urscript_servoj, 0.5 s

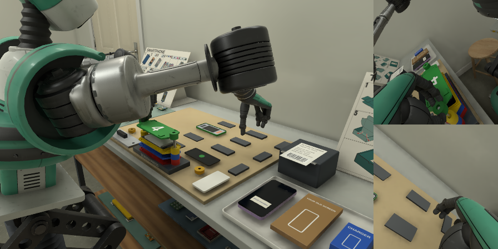R joints 120 45 -118 97 67 -52 64, 625 -180 86, 1 -1 -100, 100 0 1, 77, tips 15 1 124, 24 93 125, 6 93 125, -10 40 66, -21 39 60. L joints 83 64 -70 129 113 -59 -35, 353 59 133, -5 -16 -99, 6 98 -16, 18, tips 16 -29 125, 24 -62 126, 6 -62 125, -10 -43 57, -21 -40 53. Torso joints 192. Base. Camera -77 -699 437, 59 72 -37, 77 -64 -3
servoj([2.0917, 0.7785, -2.0667, 1.6948, 1.1690, -0.9134, 1.1129]) # right
rq_move(49) # right
set_thumb([0.015, 0.001, 0.124]) # right
set_index([0.024, 0.093, 0.125]) # right
set_middle([0.006, 0.093, 0.125]) # right
set_ring([-0.010, 0.040, 0.066]) # right
set_little([-0.021, 0.039, 0.060]) # right
servoj([1.4422, 1.1170, -1.2251, 2.2595, 1.9663, -1.0242, -0.6106]) # left
rq_move(208) # left
set_thumb([0.016, -0.029, 0.125]) # left
set_index([0.024, -0.062, 0.126]) # left
set_middle([0.006, -0.062, 0.125]) # left
set_ring([-0.010, -0.043, 0.057]) # left
set_little([-0.021, -0.040, 0.053]) # left
set_torso([0.192])
set_base([0.000, 0.000, 0.0000])

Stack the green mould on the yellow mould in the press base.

servoj([1.4248, 1.1184, -1.2299, 2.2530, 1.9683, -1.0137, -0.6270]) # left
rq_move(248) # left
set_thumb([0.017, -0.047, 0.119]) # left
set_index([0.022, -0.053, 0.123]) # left
set_middle([0.006, -0.054, 0.121]) # left
set_ring([-0.010, -0.043, 0.056]) # left
set_little([-0.020, -0.040, 0.054]) # left
